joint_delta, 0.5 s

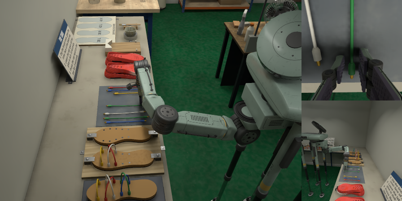R joints -5 102 88 89 -105 -92 97, 634 -359 20, -6 0 -100, -3 -100 0, 24. Torso joints 604. Base. Camera 736 752 1027, -9 -74 -66, -99 10 3

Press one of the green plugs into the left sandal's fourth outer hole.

R500500500500500500500477 B500500500
